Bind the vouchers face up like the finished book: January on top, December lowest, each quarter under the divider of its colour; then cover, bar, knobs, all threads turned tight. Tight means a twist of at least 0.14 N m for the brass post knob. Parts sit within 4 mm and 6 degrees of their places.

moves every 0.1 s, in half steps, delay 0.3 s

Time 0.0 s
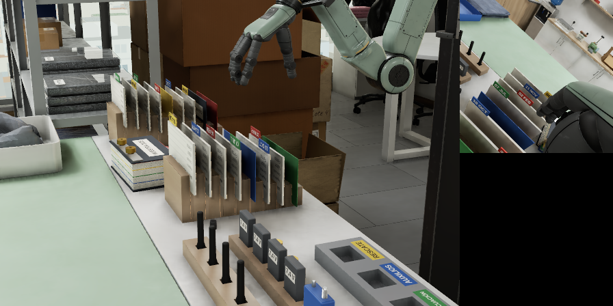C518 R523579630500600500413500450115t519487648i527625649m505626650r484626645e603584666

hold
B496500504
B487500514
B474499528
R508496501 B463499540
B454498548
R506496501 B449498554
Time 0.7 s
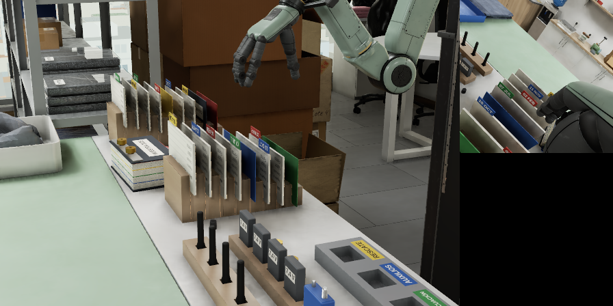C518 R527579628500600500415500448115t519487648i527625649m505626650r484626645e606584666

B447497556
B450497553
B456498546
B465499536
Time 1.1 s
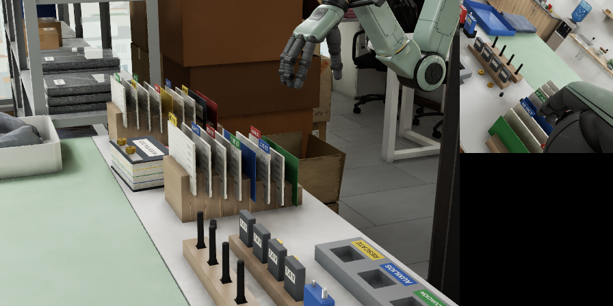C518 R556578622500600500424500435115t519487648i527625649m505626650r484626645e625584671

B475499526
R494504499 B488500513
R494504499 B497500500
B501500492
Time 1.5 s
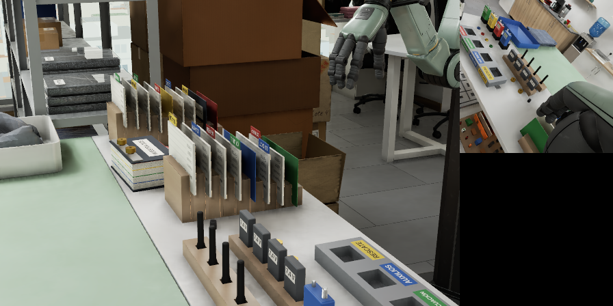C518 R580578621499600500433499426115t519487648i527625649m505626650r484626645e643584678

B501500487
B500500481
B500500475
R500498502 B500500469
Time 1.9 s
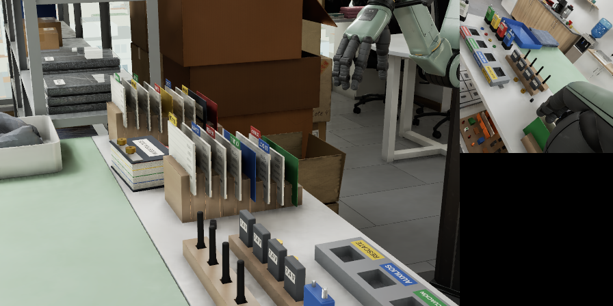C518 R580579622500600500433500426115t519487648i527625649m505626650r484626645e646584680

B500500464
B500500459
R500500502 B500500454
B500500449
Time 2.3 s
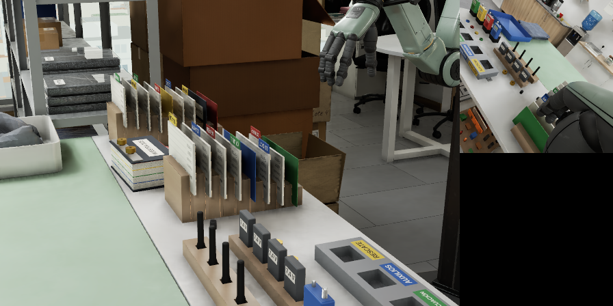C518 R573578631500600500427500432115t519487648i527625649m505626650r484626645e643584683

B500500445
B500500442
B500500440
B500500437
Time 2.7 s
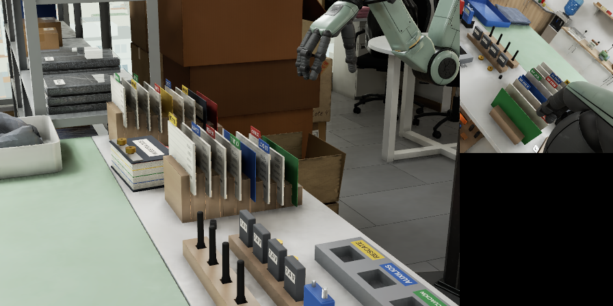C518 R562578648500600500418500443115t519487648i527625649m505626650r484626645e639584689

B500500435
R500500502 B500500433
B500500432
B500500431
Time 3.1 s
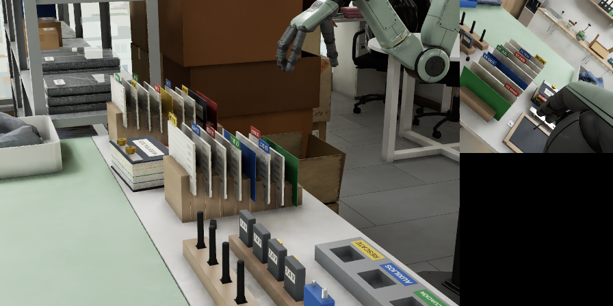C518 R552579672500600500409500460115t519487648i527625649m505626650r484626645e636584698

B500500432
B500499433
B500499435
B500499436
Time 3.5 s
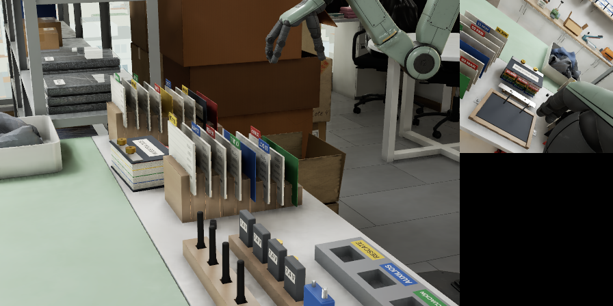C518 R547579701500600500402500480115t519487648i527625649m505626650r484626645e634584708

B500499438
B500499441
B500499445
R500500498 B500499449
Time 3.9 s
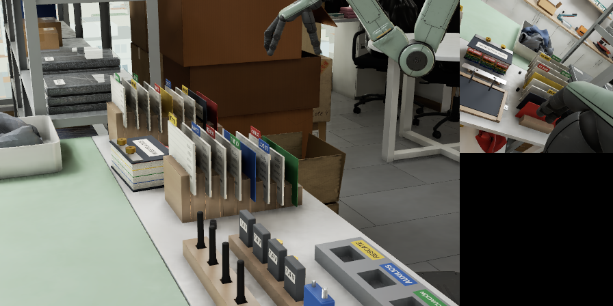C518 R547579728500600500400500500115t519487648i527625649m505626650r484626645e634584718

B499499453
B499499457
B500499462
B500499468
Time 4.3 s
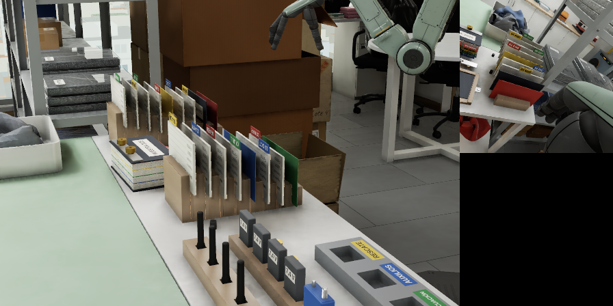C518 R552579750500600500401500516115t519487648i527625649m505626650r484626645e636584726

R498500500 B500499474
B500499480
B500499486
R500500498 B499499491
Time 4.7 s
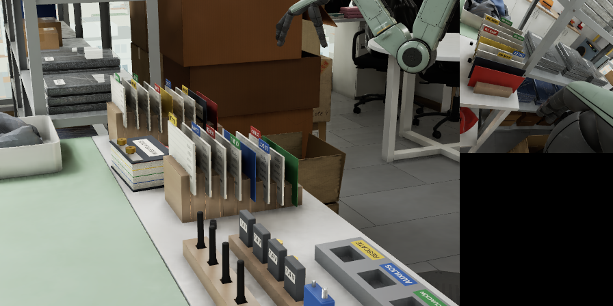C518 R557579765500600500404500527115t519487648i527625649m505626650r484626645e638584731

B501499498
R500500498 B510499506
B523500516
B536500529
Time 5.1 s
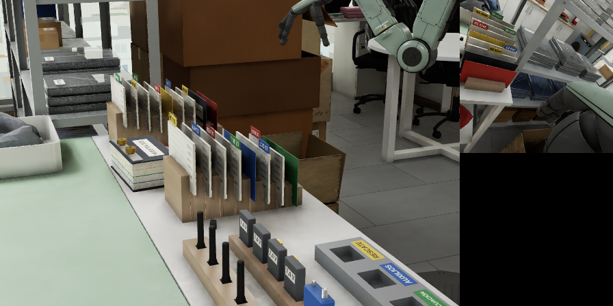C518 R559579769500600500405500531115t519487648i527625649m505626650r484626645e639584734

B545501538
R492504499 B549502542
R496500497 B549502541
B544502535
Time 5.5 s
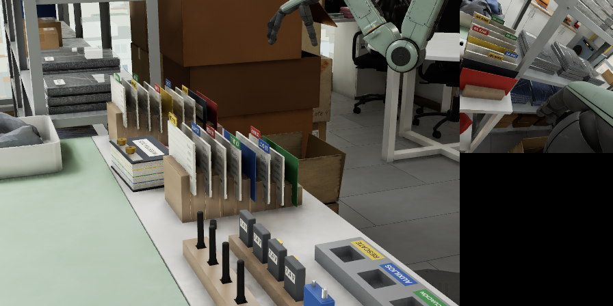C518 R547578768499600500404499527115t519487648i527625649m505626650r484626645e630584735

B535502529
B522502520
hold
R508496499
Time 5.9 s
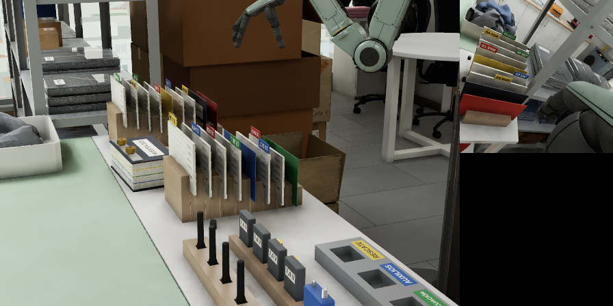C518 R521579759500600500402500517115t519487648i527625649m505626650r484626645e607584735

hold
hold
hold
R496502501
